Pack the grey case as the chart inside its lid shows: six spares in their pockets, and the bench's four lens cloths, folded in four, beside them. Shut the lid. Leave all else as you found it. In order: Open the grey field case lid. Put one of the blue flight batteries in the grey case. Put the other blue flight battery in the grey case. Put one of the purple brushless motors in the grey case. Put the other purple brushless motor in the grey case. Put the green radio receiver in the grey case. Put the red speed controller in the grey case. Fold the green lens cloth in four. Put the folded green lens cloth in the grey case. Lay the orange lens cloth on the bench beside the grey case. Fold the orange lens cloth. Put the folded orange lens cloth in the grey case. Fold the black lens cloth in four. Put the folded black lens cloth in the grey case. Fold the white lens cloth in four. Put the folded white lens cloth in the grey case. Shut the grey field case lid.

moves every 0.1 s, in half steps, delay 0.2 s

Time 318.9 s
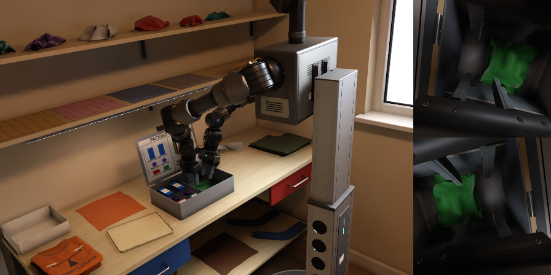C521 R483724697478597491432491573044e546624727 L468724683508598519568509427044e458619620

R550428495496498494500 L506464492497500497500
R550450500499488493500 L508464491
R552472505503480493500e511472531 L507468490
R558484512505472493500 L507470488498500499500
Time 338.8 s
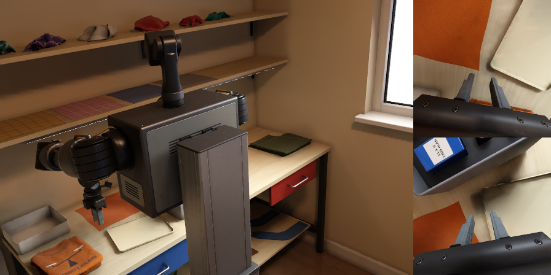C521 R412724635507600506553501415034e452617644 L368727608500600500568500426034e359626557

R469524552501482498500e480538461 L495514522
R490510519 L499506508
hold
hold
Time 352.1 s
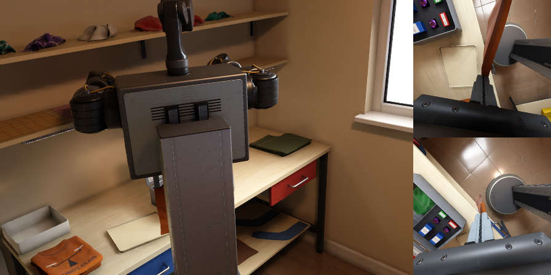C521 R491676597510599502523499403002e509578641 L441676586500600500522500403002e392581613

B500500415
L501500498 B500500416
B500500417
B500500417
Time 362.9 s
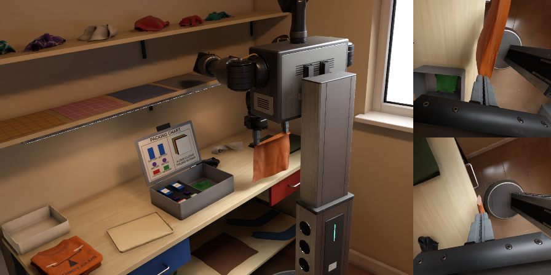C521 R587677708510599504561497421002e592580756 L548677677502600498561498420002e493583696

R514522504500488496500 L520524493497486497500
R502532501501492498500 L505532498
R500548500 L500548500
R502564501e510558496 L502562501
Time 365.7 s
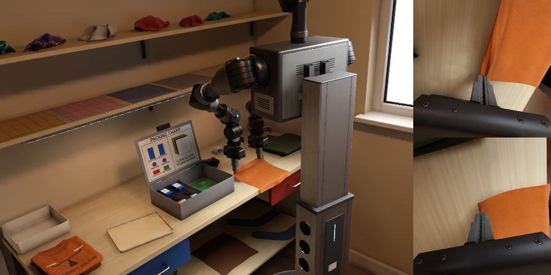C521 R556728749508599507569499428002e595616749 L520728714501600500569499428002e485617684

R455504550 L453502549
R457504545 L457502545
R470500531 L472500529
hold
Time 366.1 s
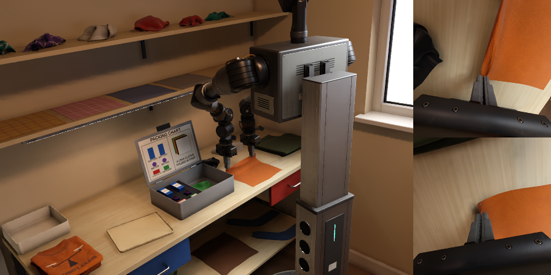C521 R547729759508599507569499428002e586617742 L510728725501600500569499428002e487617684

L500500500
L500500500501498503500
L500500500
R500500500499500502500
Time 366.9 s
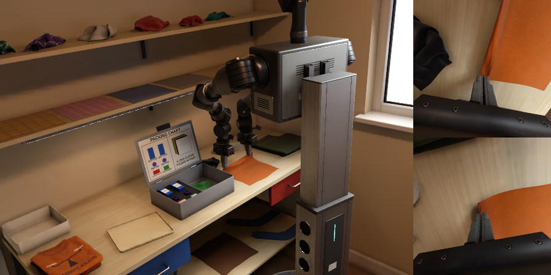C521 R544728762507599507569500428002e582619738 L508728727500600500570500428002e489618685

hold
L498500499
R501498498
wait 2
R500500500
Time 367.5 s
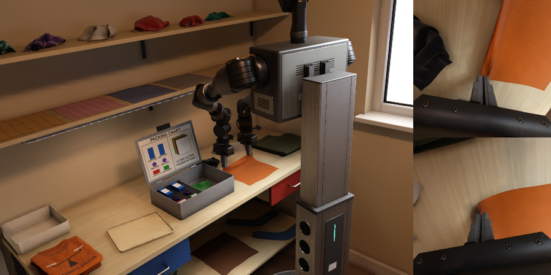C521 R544728762507599507569500428002e582619738 L508728727500600500570500428002e489618685

hold
R502496496 L502496496
R508488491 L507488490
R513482486 L513482484500502500500
R519480482 L519480482
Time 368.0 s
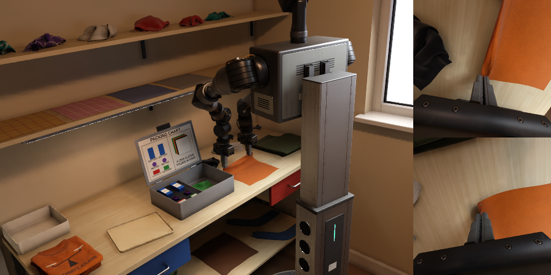C521 R544728761508599507569500428002e582618739 L508728726500600500570500428002e488617685

R521482476 L522482479
R524484473 L524486475
R527488472 L525490472
R528492471 L527492468
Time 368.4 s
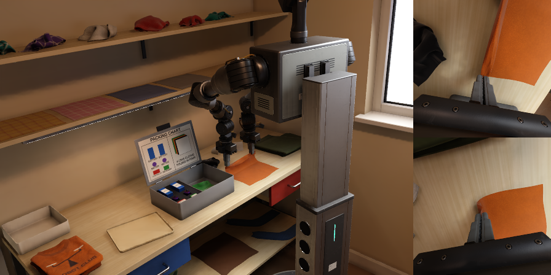C521 R548724757507599507569500428002e587614745 L512724722500600500569500428002e485615684

R529496467 L529494467
R532500466500502500500 L532500466
R532504466 L532506466
R532508466 L532510466e505510498
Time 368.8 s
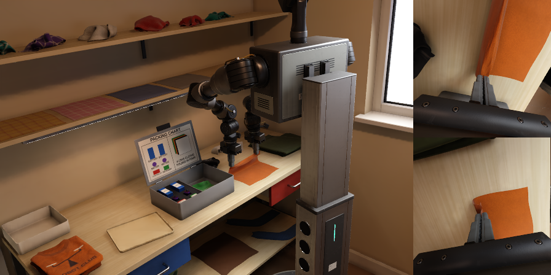C521 R554722751507599507569500428002e593612750 L518723716500600500569500428002e482615683

R532514466 L530512465e507510499
R532518466 L529516467
R529522467 L529520469
R528524471 L528526471
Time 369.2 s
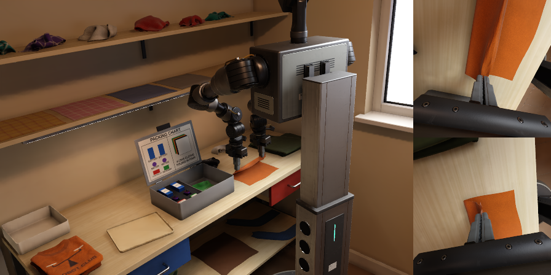C521 R561725744507599507569500427002e598614752 L524725709500600500569500428002e483617682

R524528473 L524528473500502500500
R521532476 L522532474
R518534479 L518532479
R516534483 L514534482
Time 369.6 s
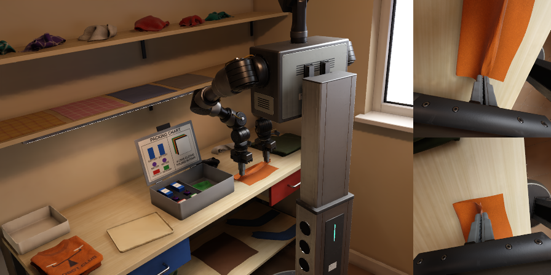C521 R566730738507599507569500427002e602618751 L530730703500600500568500427002e486622681

R510526487 L511526489
R505514493 L505514493
hold
hold
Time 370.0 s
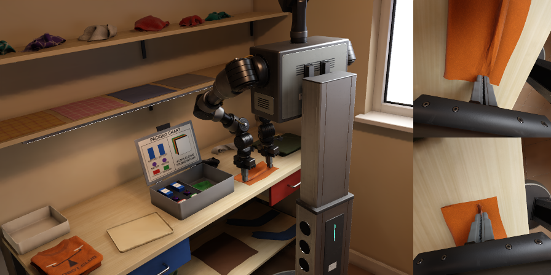C521 R569736734507599507569500427002e603623749 L533736700500600500568500427002e489628679

hold
L500500500
hold
R500502500 L500504500
R500510500 L500510500
R503512499500500500510 L501512498500500500507
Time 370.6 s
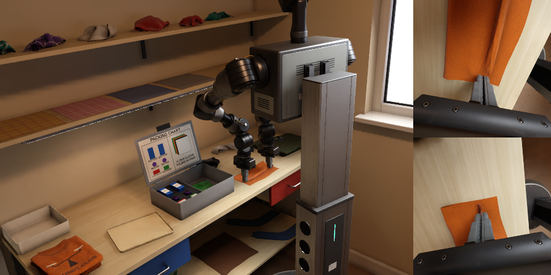C521 R569736734507599507569500427002e603623749 L533736700500600500568500427002e489628679

R503506497500500500506 L504508495
R506500496501500498512 L505504493500500500512
R505500493 L506502492
R506500492500500500508 L505502493500500500507
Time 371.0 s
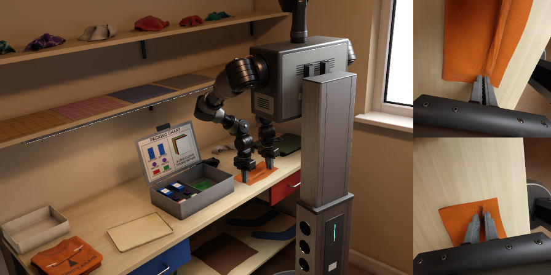C521 R570738734507599507569500427012e603624748 L533738700500600500568500427010e490629679

R505500493 L505502493
R507500494500500500507 L507500494500500500507
R505500493 L507500494
R505500493500500500506 L507502494500500500507
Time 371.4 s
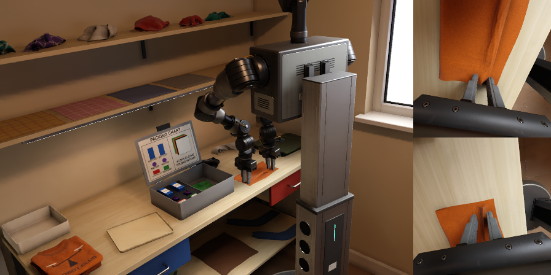C521 R571738733508599507569500427027e603624748 L534738698500600500568500427026e490630678

R505500493 L505500493
R504500495 L504500495
hold
R500492500 L501494498e499492506
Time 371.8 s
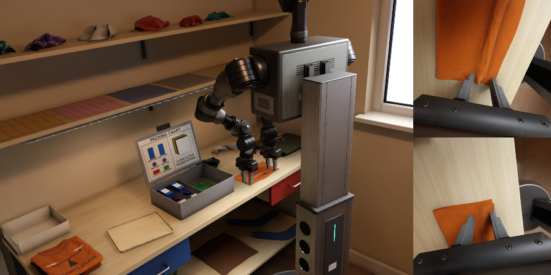C521 R572738732508599507569500427034e604625749 L535738697500600500568500427034e490630678

R500482500 L501484498
R500466500 L500466500
R501448498 L500448500
R500450500 L500450500
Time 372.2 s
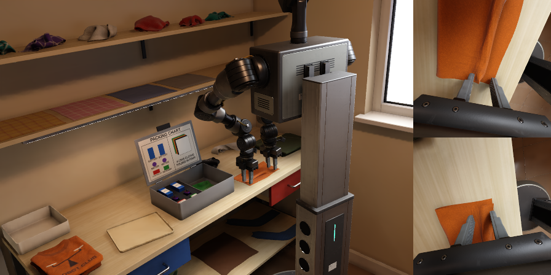C521 R572736731508599507569500427034e604624749 L535736697500600500568500427034e490629679

R502476501 L500474500
R502494501
R500500500
hold
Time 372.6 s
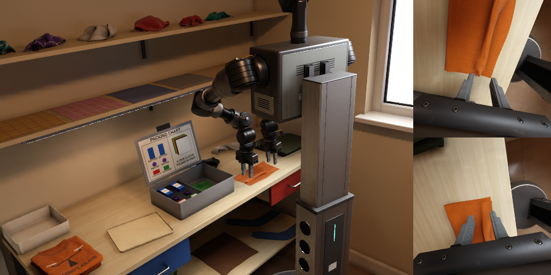C521 R572728731508599507569500427034e605618753 L535728697500600500568500427034e487624680

hold
hold
R498500504499516502508 L498476499500502500512
R497500507498530504500 L496450498
R497500512498536504500 L493440497500504500500e479458513
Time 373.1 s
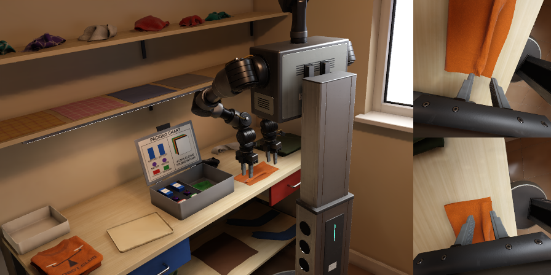C521 R572728732508599507569500427034e605618753 L535728697500600500568500427034e487624680

R497500512498536504500 L489442495500506500500e479456513
R495498511499536506500 L486450492
R496498509499536506500 L487456490498504499500
R496500509498536504500 L487466490498504499500
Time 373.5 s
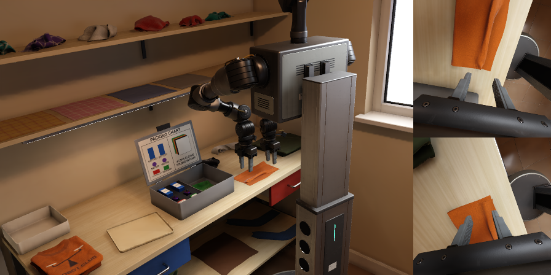C521 R571728734507600504550500413042e608619753 L534717696500600501566500425046e483617683

R496500509498536504500 L484474491500504500500
R496500509498538504500 L481482488
R496500509498538506500 L479486487
R497500507499536506500 L477490484
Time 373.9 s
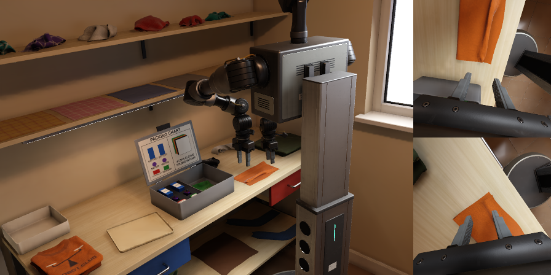C521 R570728736504600502525501403042e612621754 L531710694500600500564500423046e478612682

R497500507500536504500 L474490480
R498500506498536504500 L471490477
R498500506499536502500 L469490476
R498502506499536502500 L465492474
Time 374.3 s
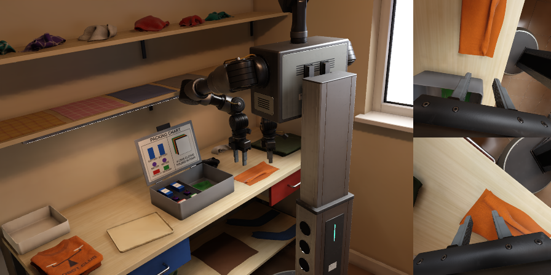C521 R570728737501600501499501400042e616622754 L526707691500600500564500423046e473610680

R498504506499536502500 L462494473e466486477
R499508506497536501500 L459494469
R499508506498536499500 L459494468
R499510506500536500500 L457494464
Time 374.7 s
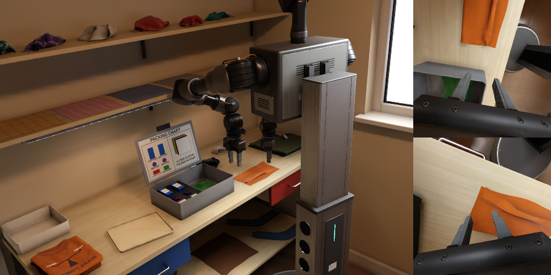C521 R569728739500600500472499404042e618624754 L519705685500600500564500423046e466608675

R498510504499536502500 L452496464
R498512504499536502500 L448496463
R498514504500538500500 L447498460
R499516502498536499500 L446498458
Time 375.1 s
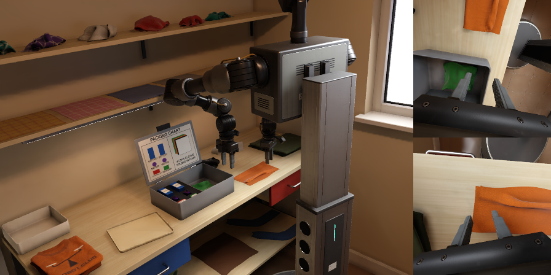C521 R569730740499600498448498414042e620627752 L510704678500600500564500423046e457606667

R498512504499534502500 L448500458
R499508502499522502500 L466500472
Le493494491
hold
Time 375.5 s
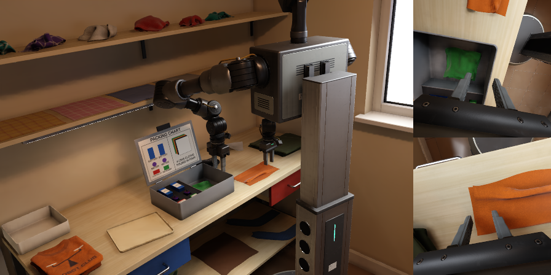C521 R569733741498600498428497431042e621631751 L499704670500600500564500423046e447604654

hold
hold
hold
R498498499
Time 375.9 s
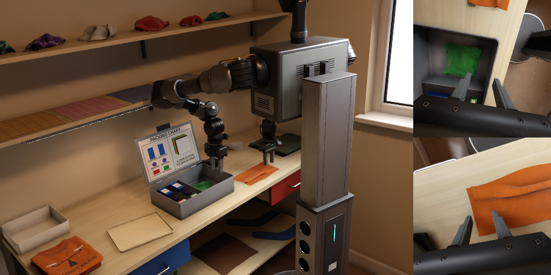C521 R569734741498600498425497434042e622631750 L498704669500600500564500423046e446603653

hold
hold
R500500500
hold
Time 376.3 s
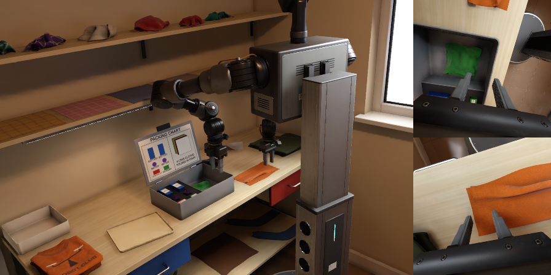C521 R569734741498600498425497434042e621631750 L497704669500600500564500423046e446603653

hold
R503512497500502500500
R506524496500506500500
R503526497
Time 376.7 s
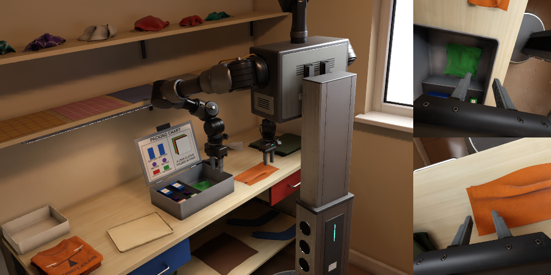C521 R569734741498600498425497434042e621631750 L498704669500600500564500423046e446603653

R503518499
R500510500
R500504500500500500494
R497500497
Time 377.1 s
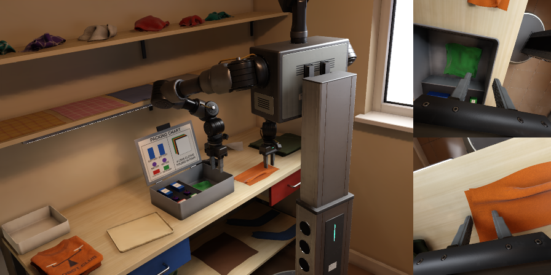C521 R569738740498600498424497436042e621634748 L498704669500600500564500423046e446603653

R495500496500500500490
R493500495499500502490
R495500496499500502494
R495500496
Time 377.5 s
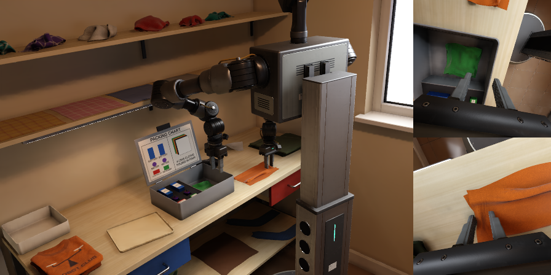C521 R569739740498600498424497436027e621634748 L498704669500600500564500423046e446603653

R493500495499500502493
R493500495
R494500493497500503495
R494500493
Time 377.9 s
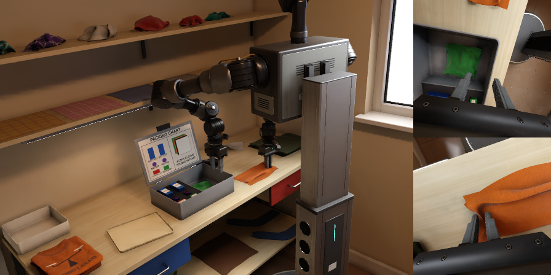C521 R567738739496600497424496436014e620634748 L498704669500600500564500423046e446603653

R495500496499500502495
R495500496499500502500
R495502496
hold
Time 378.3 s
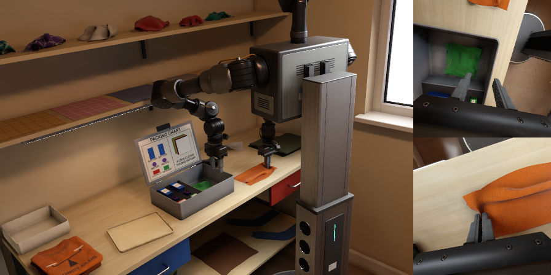C521 R566738738495600496424494436003e620634748 L498704669500600500564500423046e446603653

hold
hold
R493482495
R488464488501498498500
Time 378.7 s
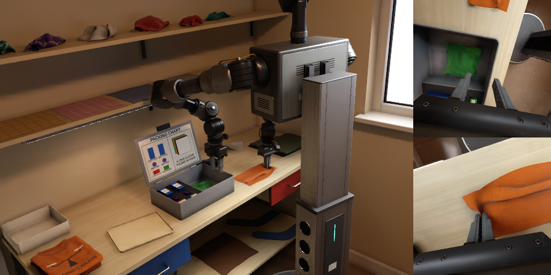C521 R566738737495600495424493436003e620635747 L498704669500600500564500423046e446603653

R481454483
R478456480502498496500
R473458476
R470462474503498499500
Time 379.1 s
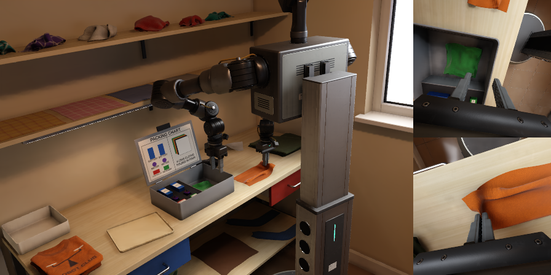C521 R563731735495600496424494435003e619632749 L498704669500600500564500423046e446603653

R468468473503498499500e461484499
R467472471501496498500
R463478469502498496500
R463484465502498496500
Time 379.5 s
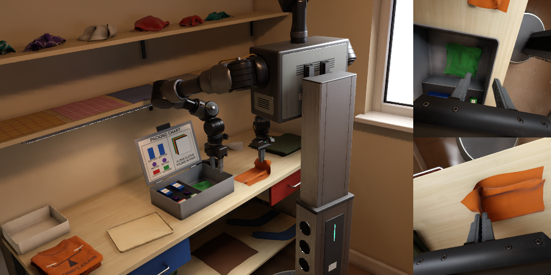C521 R557724729496600498425496434003e613629749 L498704669500600500564500423046e446603653

R461490464
R460494466501498498500
R462502466
R464508467503498499500
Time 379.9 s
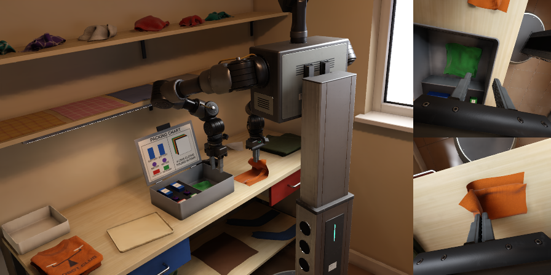C521 R549721722498600498426498433003e603628746 L497704669500600500564500423046e446603653

R464514467503498499500
R464518467503498499500
R467524471
R470528474500498500500
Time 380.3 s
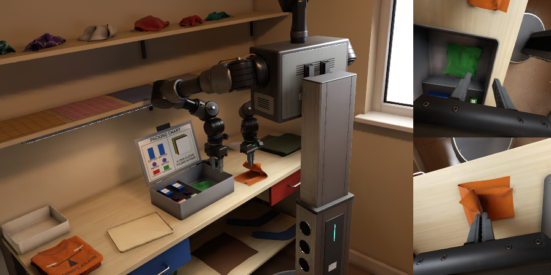C521 R541723715500600499427499432003e593630739 L498704669500600500564500423046e446603653

R474532478
R476534479
R479538482
R485536485
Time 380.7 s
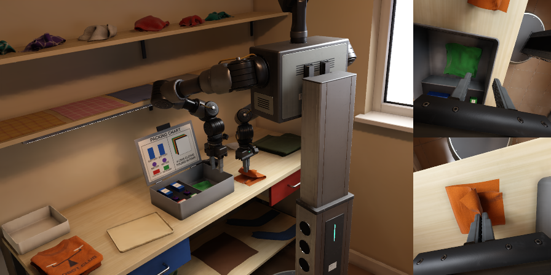C521 R535729710500600499428500431003e586632731 L498704669500600500564500423046e446603653

R492524492
R497508497502500501500
hold
hold
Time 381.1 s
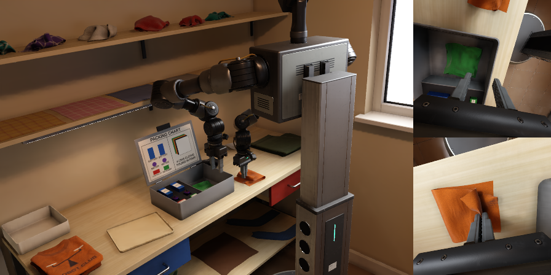C521 R532735707500600500428500431003e583635725 L497704669500600500564500423046e446603653

hold
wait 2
R502500501
hold
hold
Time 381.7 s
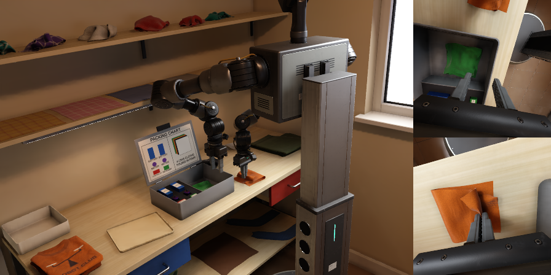C521 R532735707500600500428500431003e583635725 L497704669500600500564500423046e446603653

R500500500
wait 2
R497500497497500503510
R495500496493500506519
R492502492492500508500
